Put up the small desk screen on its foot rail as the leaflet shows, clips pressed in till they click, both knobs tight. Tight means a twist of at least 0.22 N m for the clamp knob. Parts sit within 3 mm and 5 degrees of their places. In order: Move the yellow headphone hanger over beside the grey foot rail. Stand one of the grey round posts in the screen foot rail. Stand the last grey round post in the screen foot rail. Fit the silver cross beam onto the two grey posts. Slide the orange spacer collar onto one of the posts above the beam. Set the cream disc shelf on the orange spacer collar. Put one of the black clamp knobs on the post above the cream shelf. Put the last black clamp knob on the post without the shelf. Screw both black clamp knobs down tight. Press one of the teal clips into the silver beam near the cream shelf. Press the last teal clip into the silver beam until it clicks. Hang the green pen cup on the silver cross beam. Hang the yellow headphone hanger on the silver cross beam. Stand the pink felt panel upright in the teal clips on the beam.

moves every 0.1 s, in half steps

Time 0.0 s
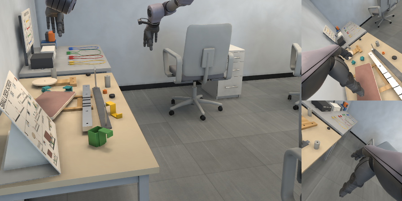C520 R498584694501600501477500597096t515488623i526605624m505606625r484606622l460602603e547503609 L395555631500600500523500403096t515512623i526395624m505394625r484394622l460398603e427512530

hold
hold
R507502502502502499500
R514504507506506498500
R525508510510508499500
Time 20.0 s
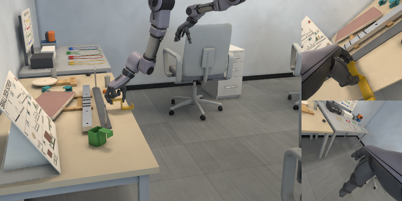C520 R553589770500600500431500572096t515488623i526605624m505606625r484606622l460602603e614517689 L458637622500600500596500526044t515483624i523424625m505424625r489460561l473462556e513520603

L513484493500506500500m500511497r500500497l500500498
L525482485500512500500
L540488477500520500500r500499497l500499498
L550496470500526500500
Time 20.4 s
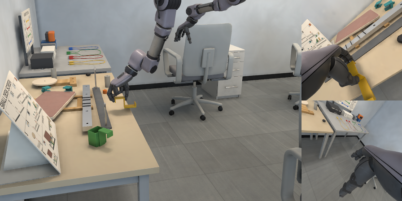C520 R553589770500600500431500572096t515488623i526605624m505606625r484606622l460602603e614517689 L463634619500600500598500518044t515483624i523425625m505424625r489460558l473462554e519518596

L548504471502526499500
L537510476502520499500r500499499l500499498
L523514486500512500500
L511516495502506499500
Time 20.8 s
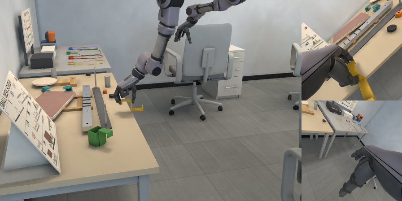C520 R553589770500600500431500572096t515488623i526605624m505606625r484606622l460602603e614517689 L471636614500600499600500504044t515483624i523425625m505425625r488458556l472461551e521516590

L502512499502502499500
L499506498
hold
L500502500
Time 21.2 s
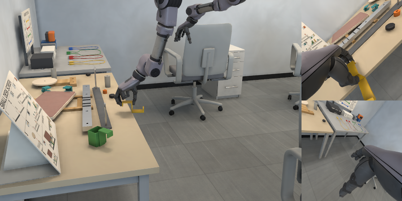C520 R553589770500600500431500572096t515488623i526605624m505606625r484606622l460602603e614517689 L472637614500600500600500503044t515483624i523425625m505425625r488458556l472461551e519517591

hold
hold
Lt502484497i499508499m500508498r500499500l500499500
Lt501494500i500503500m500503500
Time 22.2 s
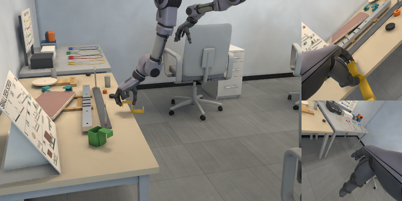C520 R553589770500600500431500572096t515488623i526605624m505606625r484606622l460602603e614517689 L471637614500600500600500503050t515486625i523422626m505422626r488458556l472461551e519517591

Lt500508500i501491500m500491500r500501505l500501505
Lr500501507l500501506
Lr500501506l500501505
Lr500500504l500500503
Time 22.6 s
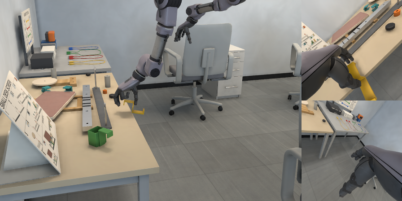C520 R553589770500600500431500572096t515488623i526605624m505606625r484606622l460602603e614517689 L471638614500600500600500503065t515494625i524413626m505413626r489460562l473462556e519517591

Lr500500502l500500502
Lr500500501
Lr500500501
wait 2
L502498499500500506500t500497500i500502500m500504500
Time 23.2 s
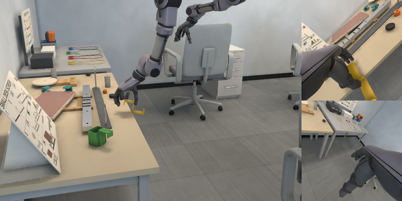C520 R553589770500600500431500572096t515488623i526605624m505606625r484606622l460602603e614517689 L471637614500600500600500503067t515494625i524413626m505413626r489460566l473462559e519517591

L502496499499500511500t500496500i500504500m500505500
L502498501500500508500t500496500m500505500
Lt500496500i500504500m500505500
Lt500496500i500504500m500506500
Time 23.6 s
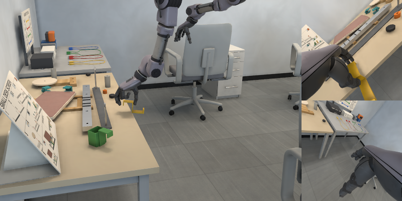C520 R553589770500600500431500572096t515488623i526605624m505606625r484606622l460602603e614517689 L471637614495600500600505503056t515490625i524418626m505420626r489460566l473462559e519517592

Lt500496500i500505500m500506500
Lt500496500i500505500m500506500
Lt500496500i500505500m500506500
Lt500501500i499506500m500503500
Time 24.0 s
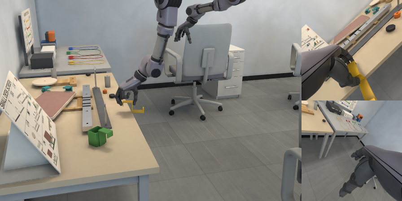C520 R553589770500600500431500572096t515488623i526605624m505606625r484606622l460602603e614517689 L471637614495600500600505503047t515487625i523424626m505426626r489460566l473462559e519517592

Lt500501500i499506500m500500499
Li499506500
Lt500494499i500502499m500503499
Lt501485499i500504499m500507499r500500498l500500499
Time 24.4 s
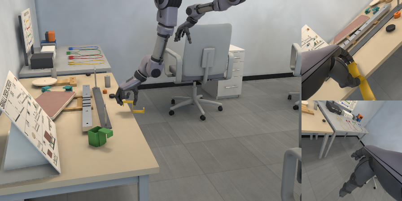C520 R553589770500600500431500572096t515488623i526605624m505606625r484606622l460602603e614517689 L471637614495600500600505503046t515488624i523427626m505427625r489460566l473462559e519517592

L498498499t501478497i499508498m500510498r500500497l500500497
L496496499t501478497i499510498m500511497
L491494496t501478496i499512497m500512496r500500497l500500498
L486492495t502478496r500500497l500500498
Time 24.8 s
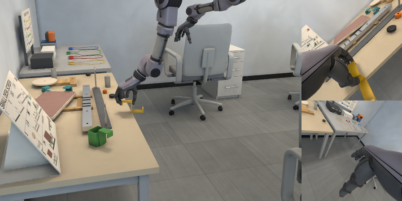C520 R553589770500600500431500572096t515488623i526605624m505606625r484606622l460602603e614517689 L470636614495600500600505503044t514486624i523428625m505428625r489460562l473462556e519517591

L480488493i499511498l500500498
L474484494r500500497l500500498
L468476496500502500500
L463468499500504500500r500499497l500499498
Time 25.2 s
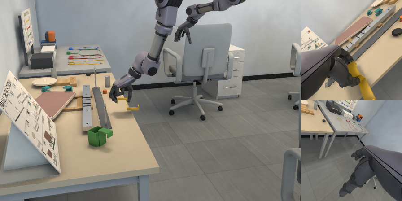C520 R553589770500600500431500572096t515488623i526605624m505606625r484606622l460602603e614517689 L464632613495600500600505502044t515486624i523428625m505428625r489460559l473462554e519516588

L460456506498508501500
L461444518498512501500
L462428535500520500500r500499499l500499498
L463420547500524500500
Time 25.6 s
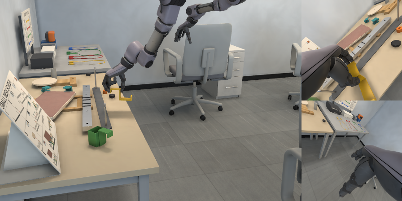C520 R553589770500600500431500572096t515488623i526605624m505606625r484606622l460602603e614517689 L457621617496600500600504493044t515486624i523428625m505428625r488459557l473461552e523513582

L460410554498528501500
L464408559498530499500
L462404560498532499500
L464406561498532499500
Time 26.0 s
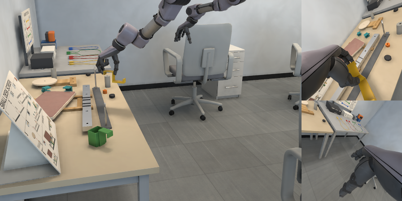C520 R553589770500600500431500572096t515488623i526605624m505606625r484606622l460602603e614517689 L448600630497600500595503470044t515486624i523428625m505428625r488458556l472461551e528511580

L463402564499532498500
L463402565499532498500
L464404561498532499500
L464404561498534499500
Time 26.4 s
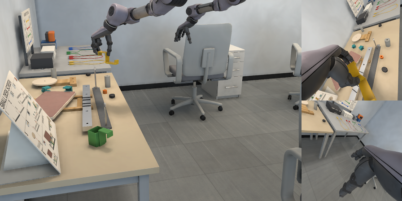C520 R553589770500600500431500572096t515488623i526605624m505606625r484606622l460602603e614517689 L441579643498600500586502448044t515486624i523428625m505428625r488458556l472461551e524512580

L464406561499532498500
L465408557499530498500
L470420549499526498500
L473436540499522498500
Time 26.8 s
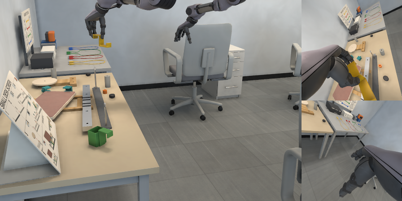C520 R553589770500600500431500572096t515488623i526605624m505606625r484606622l460602603e614517689 L434561655499600500573501432044t515486624i523428625m505428625r488458556l472461551e513514582

L482458527499514498500
L490472517499508498500
L496486509
L497496503500502500500
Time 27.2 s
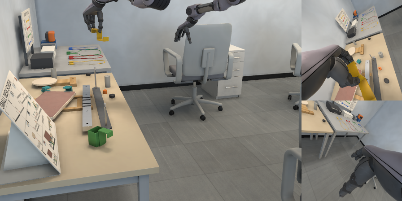C520 R553589770500600500431500572096t515488623i526605624m505606625r484606622l460602603e614517689 L432556658500600500569500428044t515486624i523428625m505428625r488458556l472461551e507515585

hold
hold
B500500501
B494498510
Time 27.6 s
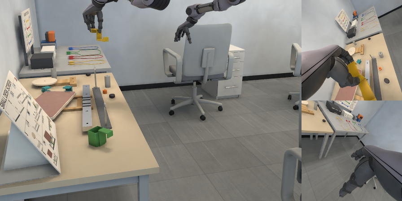C520 R553589770500600500431500572096t515488623i526605624m505606625r484606622l460602603e614517689 L432556658500600500569500428044t515486624i523428625m505428625r488458556l472461551e507515584

B484493526
Lt503478496r500499499l500499500 B474488543
B468485552
L502500499 B469486551
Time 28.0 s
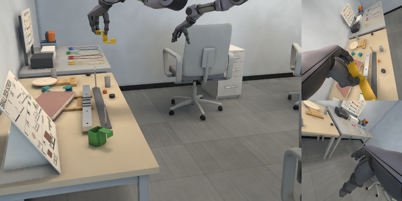C520 R549589764500600500422500563096t515488623i526605624m505606625r484606622l460602603e618517691 L443556638500600500578500437044t516486624i523427625m505428625r488457555l472460551e523515575

B478490537
B489495519
hold
hold
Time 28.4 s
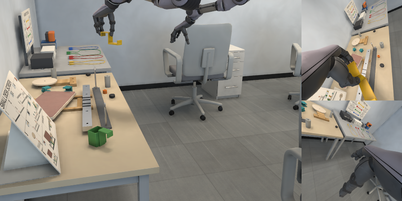C520 R547589762500600500419500559096t515488623i526605624m505606625r484606622l460602603e621517693 L448556630500600500581500441044t516486624i523427625m505428625r488457555l472460551e535515570

hold
hold
L500500500
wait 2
R500502500 L500502500
R500512500e500512500 L500512500e500512500
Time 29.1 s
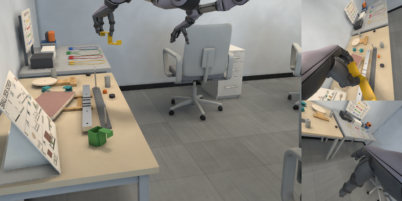C520 R547590762500600500419500559096t515488623i526605624m505606625r484606622l460602603e621517693 L448556630500600500581500441044t516486624i523427625m505428625r488457555l472460551e534515571

R500526500e500526500 L500526500e500526500
R500538500e500538500 L500538500e500538500
R500548500e498542501 L500546500e502542501
R500552500e496544501 L500552500e502544501
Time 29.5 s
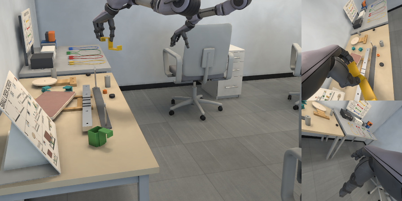C520 R547597762500600500419500559096t515488623i526605624m505606625r484606622l460602603e621524693 L448564630500600500581500441044t516486624i523427625m505428625r488457555l472460551e535522571

R500548500e498544501 L500548500e502544501
R498542501e500542500 L500542500e500542500
R500538500e500540500 L500538500t501478497e500540500
R500542500e500542500 L500542500e500542500
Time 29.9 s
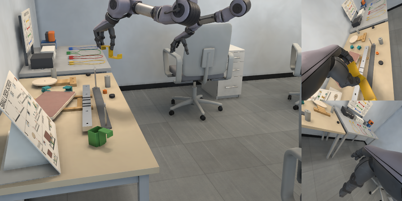C520 R547607762500600500419500559096t515488623i526605624m505606625r484606622l460602603e621533693 L448573630500600500581500441044t516486625i523427625m505428625r488457555l472460551e535531571

R500540500e500542500 L500540500e499542498
R500542500e500544500 L500542500e499544498
R500542500e500542500 L500542500e500542500
R500542500e500542500 L500542500e500542500
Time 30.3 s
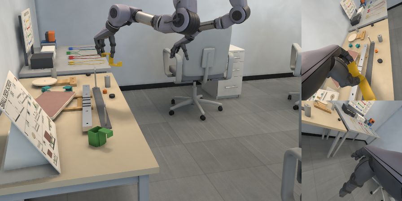C520 R547616762500600500419500559096t515488623i526605624m505606625r484606622l460602603e621542693 L448582630500600500581500441044t515486625i523428625m505428625r488457555l472460551e535540571

R500540500e500542500 L500542500e499542498
R500532500e504542499 L500532500e497542497
R500522500e506532498 L500520500e497532497
hold
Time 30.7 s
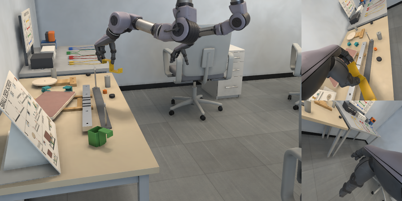C520 R547623762500600500419500559096t515488623i526605624m505606625r484606622l460602603e621551693 L448589630500600500581500441044t515486625i523428625m505428625r488457555l472460551e535548571

hold
hold
hold
hold
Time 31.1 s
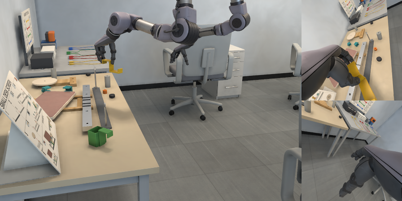C520 R547623762500600500419500559096t515488623i526605624m505606625r484606622l460602603e621551693 L448589630500600500581500441044t515486625i523428625m505428625r488457555l472460551e534548571

L503508495500502500500
R500500500 L505516488500506500500
L511528479502512499500
L515540471504518499500
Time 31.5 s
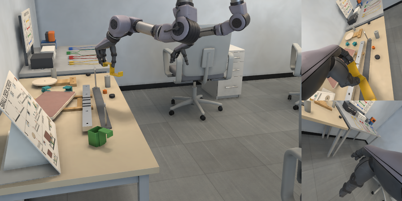C520 R547623762500600500419500559096t515488623i526605624m505606625r484606622l460602603e621551693 L450594628500600501577500436044t515486625i523428625m505428625r488457555l472460551e535546567

L521558461503524497500
L525570452503528497500
L529580445503532497500
L530582442503534497500
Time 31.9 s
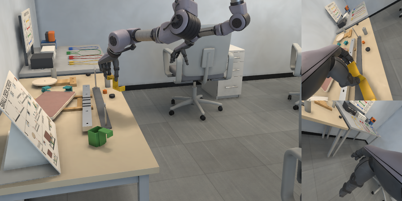C520 R547623762500600500419500559096t515488623i526605624m505606625r484606622l460602603e621551693 L455609617502600502561500421044t515486625i523428625m505428625r488457555l472460551e533540554

L531580444505534497500
L528576447506532498500
L524562457504526499500
L518550466501522498500
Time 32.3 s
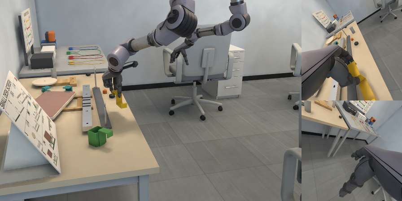C520 R547623762500600500419500559096t515488623i526605624m505606625r484606622l460602603e621551693 L461624607504600505543502410044t515486625i523428625m505428625r488457555l472460551e529536549

L511532479501514498500
L505518486502508499500t501478496
L504510493500504500500
hold
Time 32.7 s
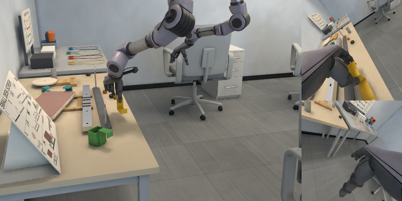C520 R547623762500600500419500559096t515488623i526605624m505606625r484606622l460602603e621551693 L462627604505600505538503408044t515486625i523428625m505428625r488457555l472460551e527535549

hold
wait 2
L500506500
L500512500
L500520500499500498500
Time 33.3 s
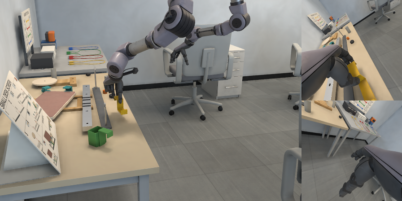C520 R547623762500600500419500559096t515488623i526605624m505606625r484606622l460602603e621551693 L462629605505600505538503408044t515486625i523428625m505428625r488457555l472460551e527536550

L500528500
L499532498
L502530499
L502522499
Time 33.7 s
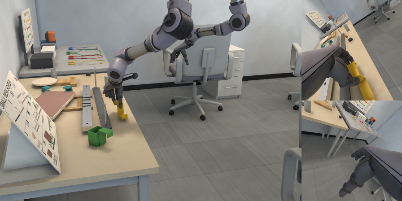C520 R547623762500600500419500559096t515488623i526605624m505606625r484606622l460602603e621551693 L462635604506600505538502408044t515486625i523428625m505428625r488457555l472460551e526539554

L500516500
L500510500
L499506498
hold
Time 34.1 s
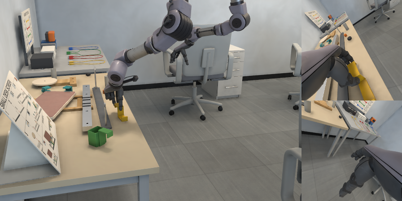C520 R547623762500600500419500559096t515488623i526605624m505606625r484606622l460602603e621551693 L462637604506600505538502408044t515486625i523428625m505428625r488457555l472460551e526540556

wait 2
Lt501483498i500508499m500509498
Lt500494500i500503500m500503500
Lt500501500i500499500m500500499
Lm500500499
Lm500499500
Lt500501500i500499500m500499500
Lt500503500i500497500m500497500
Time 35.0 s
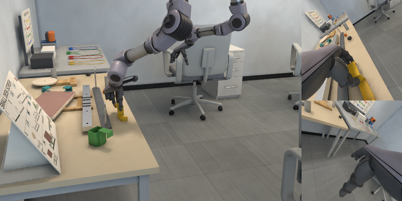C520 R547623762500600500419500559096t515488623i526605624m505606625r484606622l460602603e621551693 L462637604506600504538502408048t515488625i523426626m505426625r488457555l472460551e526540556

Lt500506500i501491500m500491500r500501503l500501502
Lt500507500i501489500m500489500r500501505l501502505
Lt500504500r500501506l501503506
Lt501500500r500501506l500502505
